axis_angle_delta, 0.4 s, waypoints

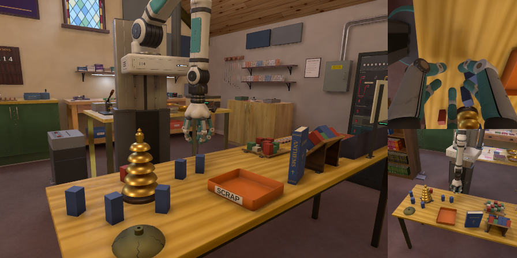R 352 126 832, 0 0 -100, 81 -59 0, 48, tips 0 -32 147, 30 -10 146, 19 26 146, -19 25 147, -30 -10 147. Camera 1189 -279 1055, -89 41 -19, 42 91 2

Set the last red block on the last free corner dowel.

position: 2.3 -14.6 -0.6; rotation: -0.01 -0.01 -1.00 14.3; gripper: 4.7; thumb: 0.0 0.1 -0.1; index: 0.0 0.1 0.0; middle: 0.0 0.0 0.0; ring: 0.0 0.0 0.0; little: 0.0 0.0 0.0
